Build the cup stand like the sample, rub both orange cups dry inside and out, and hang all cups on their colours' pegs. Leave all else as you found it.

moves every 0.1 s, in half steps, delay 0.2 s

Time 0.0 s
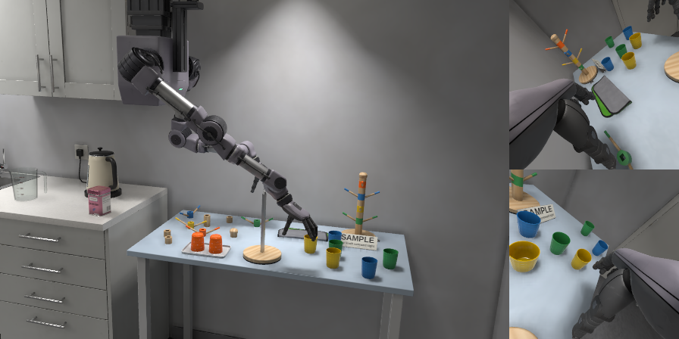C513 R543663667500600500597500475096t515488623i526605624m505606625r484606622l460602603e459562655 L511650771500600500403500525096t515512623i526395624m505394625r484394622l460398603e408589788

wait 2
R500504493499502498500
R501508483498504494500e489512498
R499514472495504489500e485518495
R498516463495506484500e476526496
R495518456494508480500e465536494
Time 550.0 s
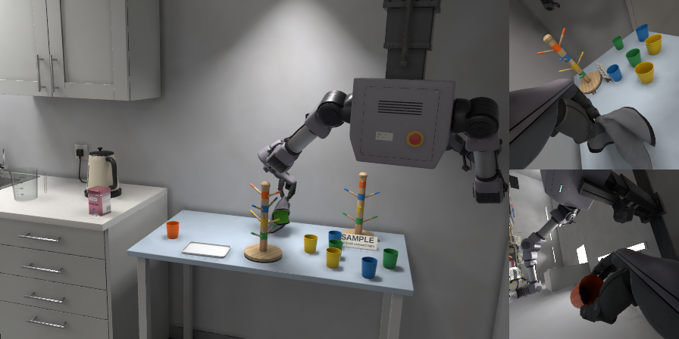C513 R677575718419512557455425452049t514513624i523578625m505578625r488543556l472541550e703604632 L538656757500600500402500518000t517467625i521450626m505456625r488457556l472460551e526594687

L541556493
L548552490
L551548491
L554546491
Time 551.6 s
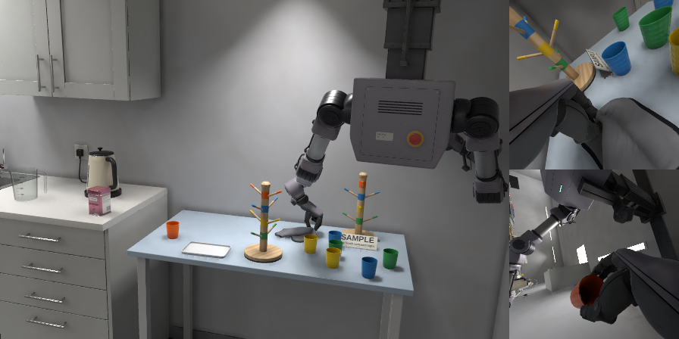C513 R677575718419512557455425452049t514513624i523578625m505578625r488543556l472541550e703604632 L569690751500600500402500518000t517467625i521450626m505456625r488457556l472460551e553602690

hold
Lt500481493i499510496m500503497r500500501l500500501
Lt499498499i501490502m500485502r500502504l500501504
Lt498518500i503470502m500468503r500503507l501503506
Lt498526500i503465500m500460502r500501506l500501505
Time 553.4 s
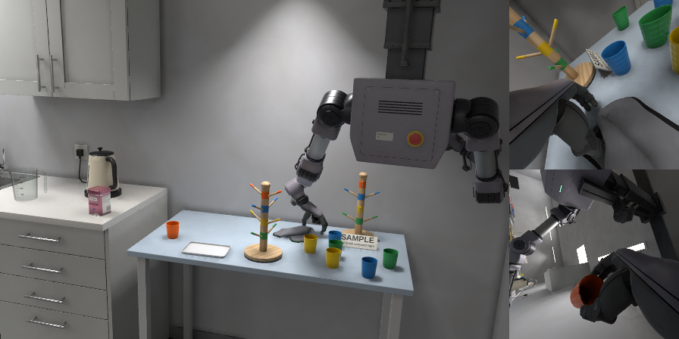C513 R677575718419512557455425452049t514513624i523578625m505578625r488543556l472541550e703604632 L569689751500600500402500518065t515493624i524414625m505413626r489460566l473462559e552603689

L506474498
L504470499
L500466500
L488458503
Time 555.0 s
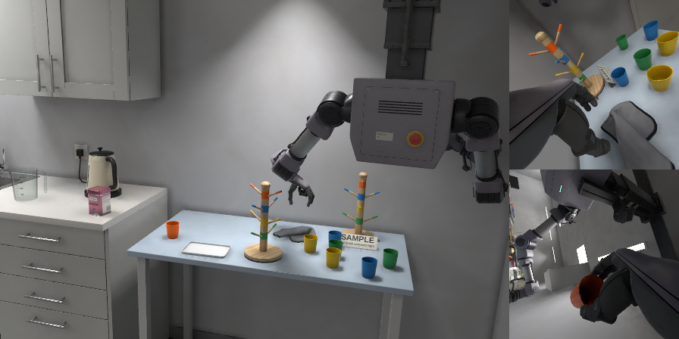C513 R677575718419512557455425452049t514513624i523578625m505578625r488543556l472541550e703604632 L552657754500600500402500518065t515493624i524414625m505413626r489460566l473462559e529599683

R488502496505504497500 L515474505498496497500t500502501i500498501m500498500
R476502492509506492500 L533446510496490493500i500497501m500497500
R465506487514510489500 L549420513493484493500t500502500
R461510485517512486500 L560408511491480489500i500499500
R457518485519514485500 L569398507488480489500
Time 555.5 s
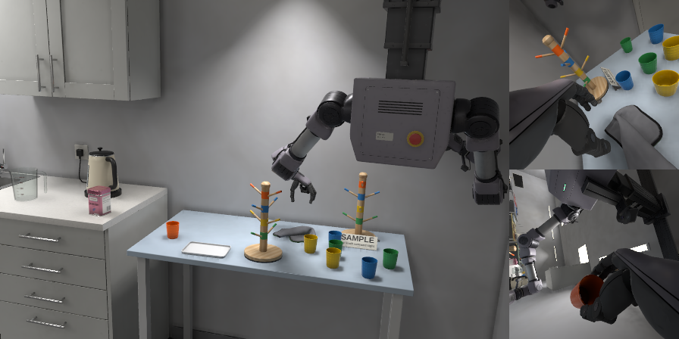C513 R674575718421513560451429450049t514513624i523578625m505578625r488543556l472541550e700606630 L556650756503600498401503513069t515495625i524411626m505411626r489460566l473462559e528598683

R456520488520514487500 L572398501485480488500
R460524486522514486500 L581398493484480487500
R464528485522514486500 L582400483480480484500
R471532488522512486500 L582408475479482485500
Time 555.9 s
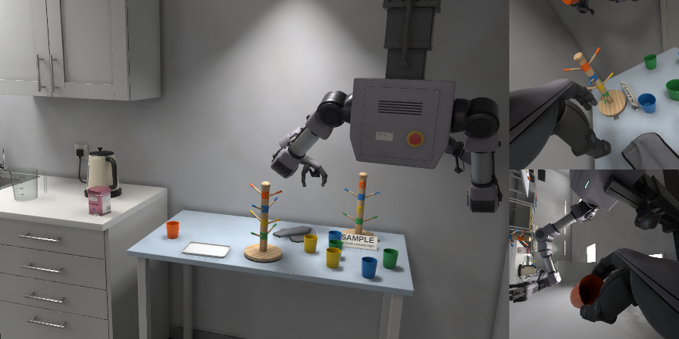C513 R666579715429511569439442446049t514513624i523578625m505578625r488543556l472541550e693613624 L571629757511599490401511498070t515495624i524411626m505410626r489460566l473462559e528596686

R476536489522512486500 L584412472477482486500
R483540489521514484500 L592416466471480485500
R491542487521514484500 L595426459469482485500
R500544486521512484500 L599432457467482483500
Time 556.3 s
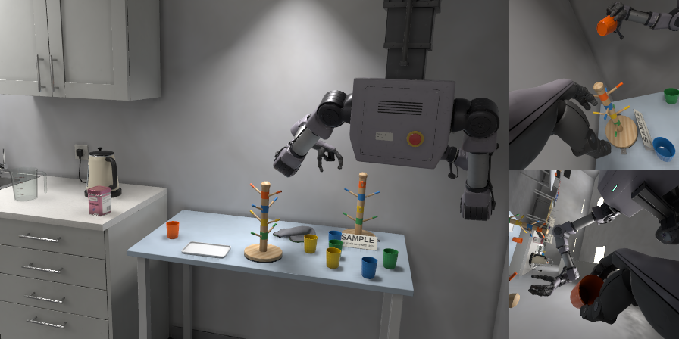C513 R660585713437507577428457445049t514513624i523578625m505578625r488543556l472541550e686617618 L589610751522595478403519483070t515495624i524411626m505410626r489460566l473462559e532597688

R507544486519512485500 L601442458465482482500
R512540485516510485500 L606456457462480482500
R513536487515508486500 L614468455459480481500
R513526491511506491500 L615486454456482481500
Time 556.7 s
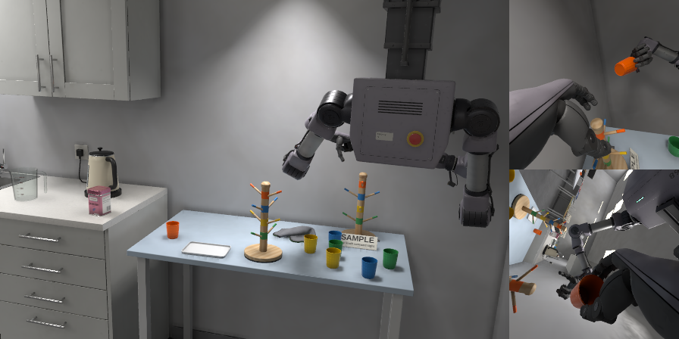C513 R661594710445501583420473447049t514513624i523578625m505578625r488543556l472541550e684620610 L610596741537584460409523465070t515496624i524411626m505410626r489460566l473462559e545602688

R508516495507504496500 L615498456455482479500
R505508497 L604510461459484481500
L586516468467486486500
R500500500499500498500 L560518478476490489500
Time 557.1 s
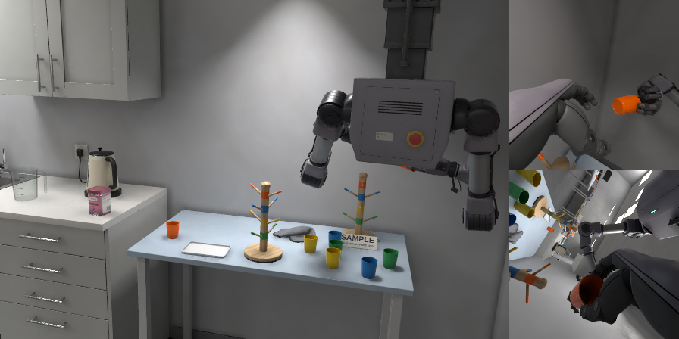C513 R663599708448499585416482448049t514513624i523578625m505578625r488543556l472541550e685620607 L635592732553563443418521447070t515495624i524411626m505410626r489460566l473462559e564610680

L538514485486494493500
L517508494493498497500
L508504497497498499500
R500500500
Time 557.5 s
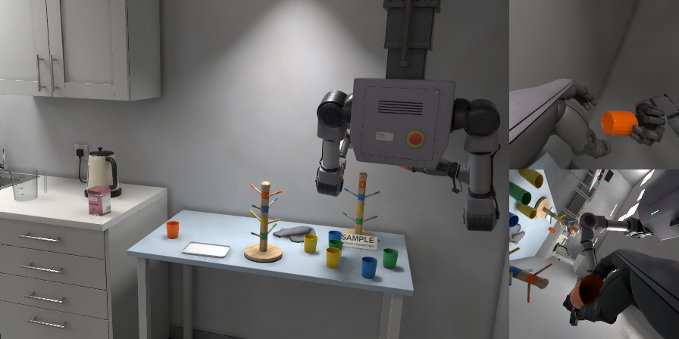C513 R663599708448499585416482449049t514513624i523578625m505578625r488543556l472541550e685620607 L646595727561549438423518439070t515496624i524411626m505410626r489460566l473462559e572613674

L500500500500500500500
hold
hold
L507502488501500502500t500496500i500502500m500503500
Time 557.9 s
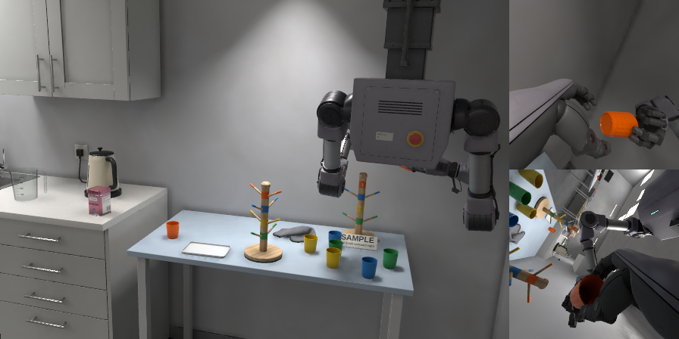C513 R663599708448499585416482449049t514513624i523578625m505578625r488543556l472541550e685620607 L647595727561549438423518438070t515496624i524411626m505410626r489460566l473462559e573613674

L518504476505500504500t500495500i500504500m500505500
L525506469505498504500
L527506468504498502500t500499500i500499500m500501500
L520506475t500493500i500502500m500503500r500500499
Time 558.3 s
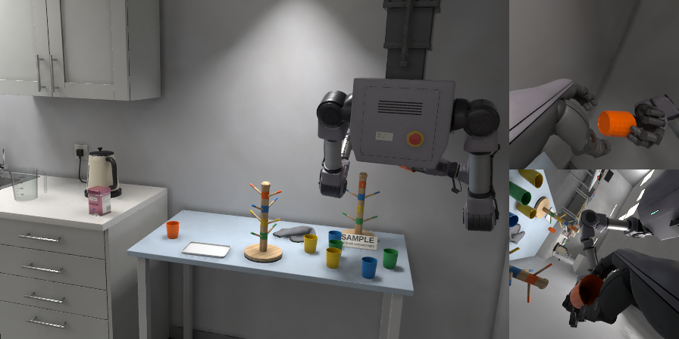C513 R663599708448499585416482449049t514513624i523578625m505578625r488543556l472541550e685620607 L649596724560551439423518439063t515492624i524413626m505414626r489460566l473462559e578614670

L513504484501500502500t500499500i500501500m500501500
Lt500497500i500501500m500502500
Lt500503500i500501500m500499500
L500500500
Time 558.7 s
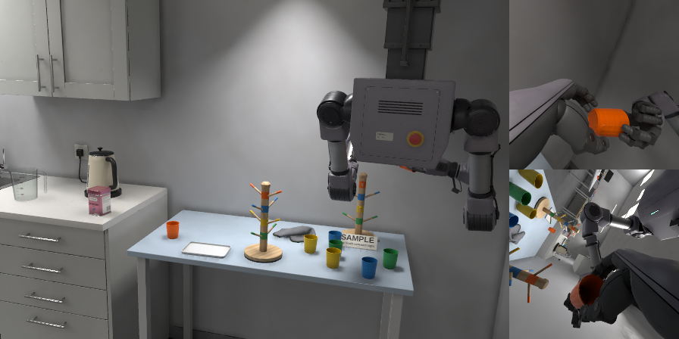C513 R663599708448499585416482449049t514513624i523578625m505578625r488543556l472541550e685620607 L653597720561552440423517438058t515488624i524415626m505416626r489460566l473462559e583615666

hold
Lt500498500m500502500
L502500499t500495500i500504500m500505500
Lm500505500
L502500496t500495500i500504500m500505500
L502502496t500496500i500505500m500505500
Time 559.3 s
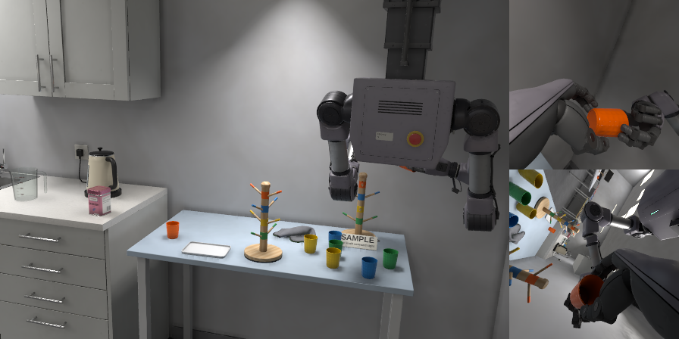C513 R663599708448499585416482449049t514513624i523578625m505578625r488543556l472541550e685620607 L653597719560552440423517438055t515487624i524417626m505418626r489460566l473462559e583615665

Lt500496500i500505500m500501500
Lt500496500i500505500
Lt500496500i499506500
Lt500496500i500501500
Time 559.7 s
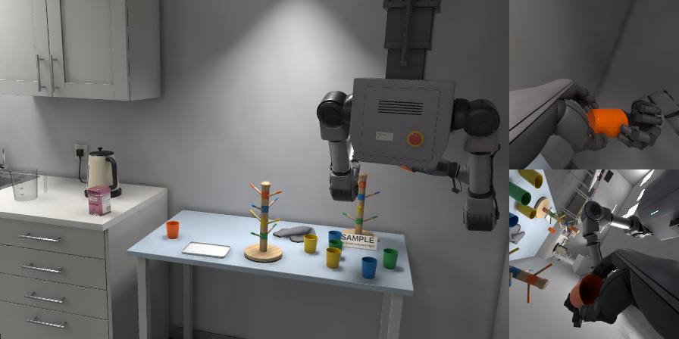C513 R663599708448499585416482448049t515514624i523578625m505578625r488543556l472541550e685620607 L654597719561552440423517438046t515482624i523423626m505420626r489460566l473462559e584615665

Lt500499499i500502499m500502499
Lt500494499i500505499m500505499r500500499l500500499
Lt501489498i499508498m500507498r500500497l500500497
Lt501488498i499508499m500507499
Lr500500497
Lr500500497l500500498
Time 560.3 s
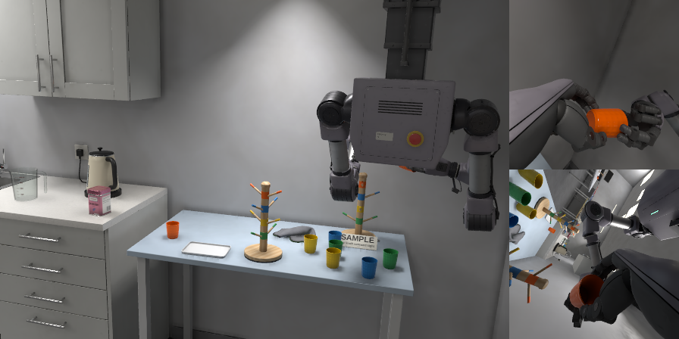C513 R663599708448499585416482448049t515514624i523578625m505578625r488543556l472541550e685620607 L654597719560552440423517438043t515480624i523424625m505421625r489460563l473462557e584615665

Ll500500498
Rt502521497i499488498m500489497 Li499508499r500500497l500500498
Rt500507499i500496499m500496499 Lr500499497l500499498
Rt500499500i500501500m500501500
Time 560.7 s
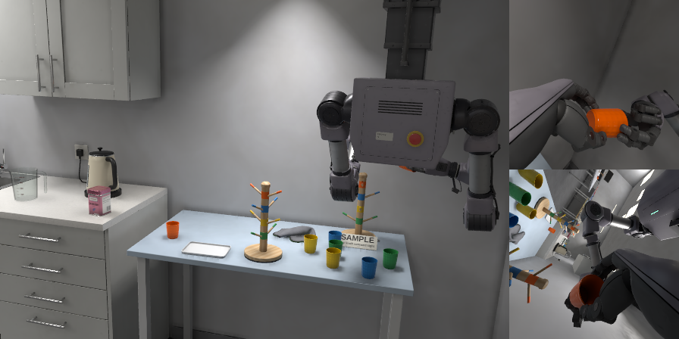C513 R663599708448499585416482448050t515514624i523578625m505578625r488543556l472541550e685620607 L654597719560552440423517438043t515480624i523424625m505421625r489460560l473462554e584615665

Lr500499498l500499498
Rt500499500i500501500
Rm500501500 Lr500499498l500499498
Rt500498500i500502500m500503500
Rt500494500i501506500m500507500r500499503l500499502
Rt500493500i501510500m500509500r500499505l501498505
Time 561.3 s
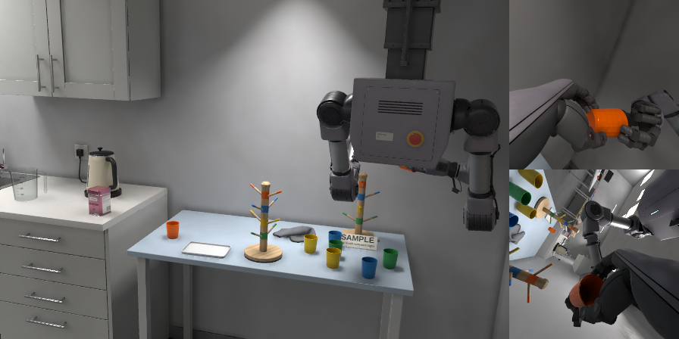C513 R663599708448499585416482449055t515511624i524581625m505581625r488543556l472541550e685620607 L654597719560552440423517438042t515480624i523424625m505422625r488458556l472460551e584615665

Ri501507500m500506500r500499505l501498506
Rt500498500i500503500r500499505l501498506
Ri500499500r500499505l500499504
R502500499r500499505 L499498503
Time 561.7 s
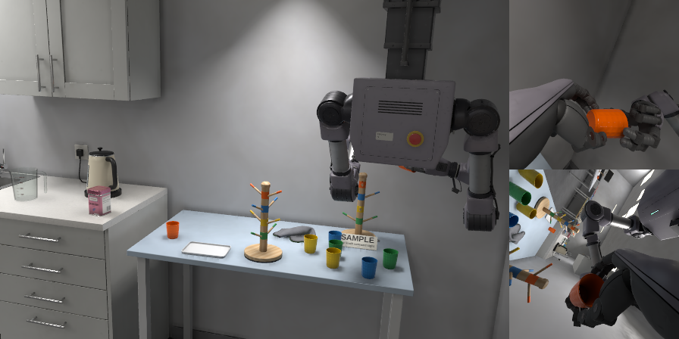C513 R663599708448499585416482449070t515505624i524590625m505589625r488541562l473538557e685620607 L654597719560552440423517438042t515481624i523424625m505422625r488458556l472460551e584615665

R508500490r500499503l500500502 L496496512503500501500
R514502481l500500501 L492494524506500506500
R517502475 L491486542515496512500
R517500475 L495478558521494517500
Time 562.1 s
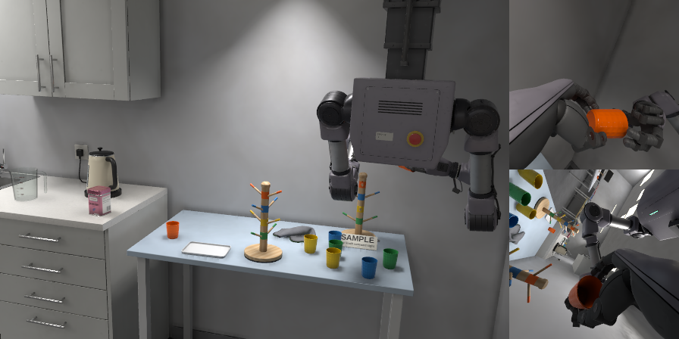C513 R665599706448500585416482449069t515505624i524589625m505589625r489540566l473537559e687620605 L653597721560554441423517438042t515481624i523424625m505422625r488458556l472460551e583614667

R516500480 L499470568527492523500
R511502488 L501468564528492525500
R505502492 L501472549523494521500
L500480533516496513500
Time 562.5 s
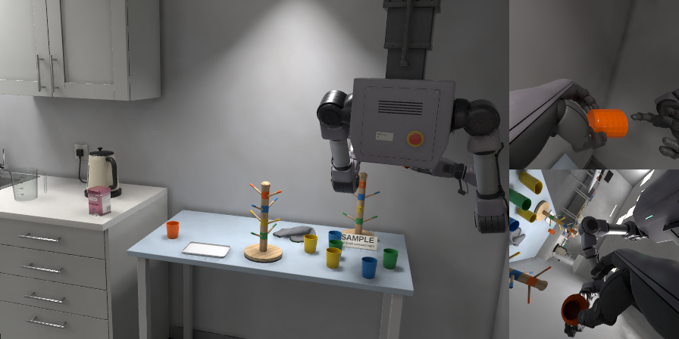C513 R668600702448499585416482449069t515505624i524589625m505589625r489540566l473538559e692619600 L652592735553572455424517438042t515481624i523424625m505422625r488458556l472460551e589607677

L501490516510496508500
L502496506
hold
hold
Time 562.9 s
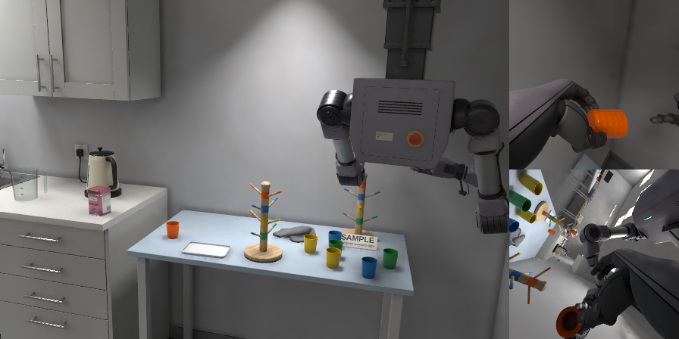C513 R668600702448499585416482449069t515505624i524589625m505589625r489540566l473538559e692619599 L652589739549579462424516437042t515481624i523424625m505422625r488458556l472460551e593604680

hold
hold
B499502500
B495506501
B490512502
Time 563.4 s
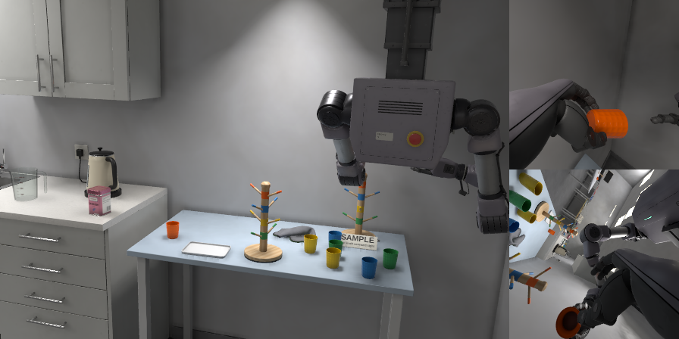C513 R668600702448499585416482449069t515505624i524589625m505589625r489540566l473538559e692619599 L652589739549579462424516437042t515481624i523424625m505422625r488458556l472460551e592604680

B485519503
B480526503
B475532504
B471537505
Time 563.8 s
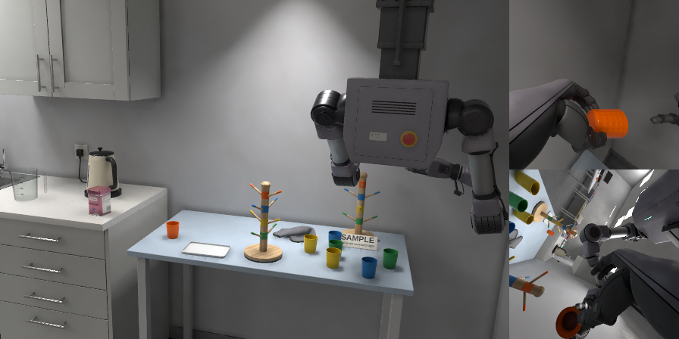C513 R658600700447499585416482448069t515505624i524589625m505589625r489540566l473538559e683619597 L642589737549578462425516436042t515481624i523424625m505422625r488458556l472460551e583604677

B467542506
B464546507
B460551508
B457554508
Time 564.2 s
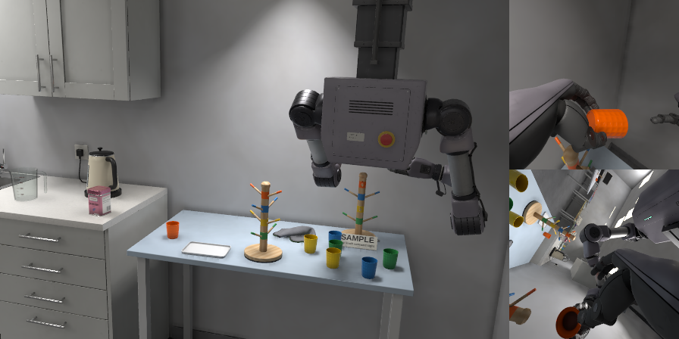C513 R636600695446499584417482447069t515505624i524589625m505589625r489540566l473538559e663619593 L619589732550579463426516435042t515481624i523424625m505422625r488458556l472460551e561604671

B456555508
B456556508
B455558508
B453559508
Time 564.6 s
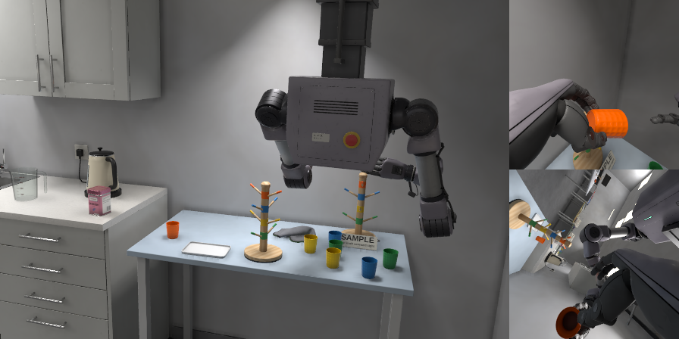C513 R606600687444499583419482445069t515505624i524589625m505589625r489540566l473538559e635619586 L588589724551579464427516433042t515481624i523424625m505422625r488458556l472460551e532604662

B454558508
B456555508
B458553507
B460550507
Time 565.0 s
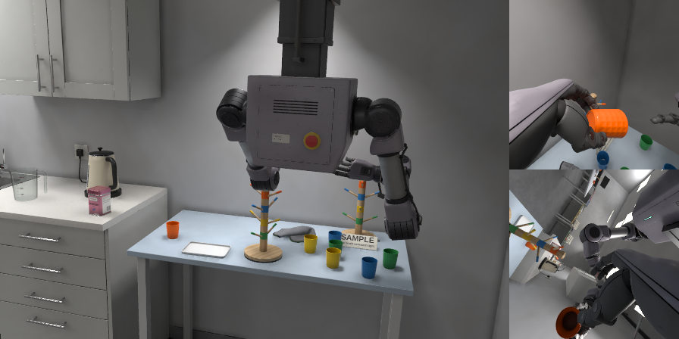C513 R574600678442499581420482443069t515505624i524589625m505589625r489540566l473538559e605619578 L555589715551579465429516432042t515481624i523424625m505422625r488458556l472460551e500604652

B463547507
B467543506
B471537505
B475531504
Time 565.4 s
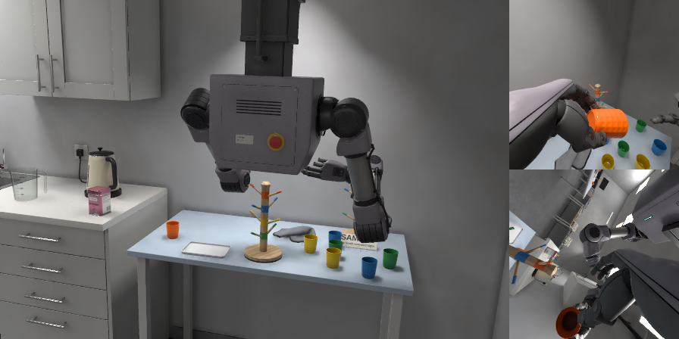C513 R548600671440499580421482441069t515505624i524589625m505589625r489540566l473538559e582619571 L528589707552579466430516430042t515481624i523424625m505422625r488458556l472460551e475604642

B480526504
B485520503
B490513502
B495506501
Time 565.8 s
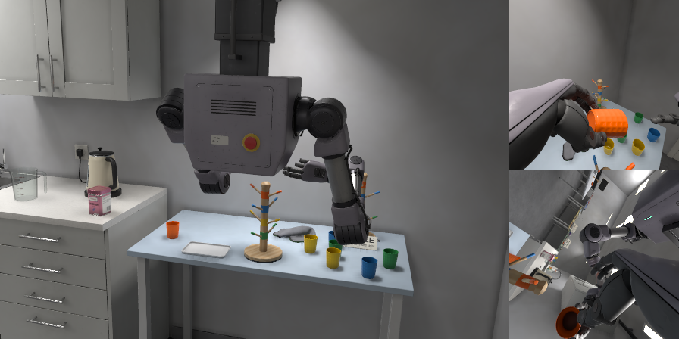C513 R533600666439499580422482440069t515505624i524589625m505589625r489540566l473538559e568619567 L513589702552579467431516429042t515481624i523424625m505422625r488458556l472460551e461604637

hold
hold
L480514518501500502500
L457530533502502503500
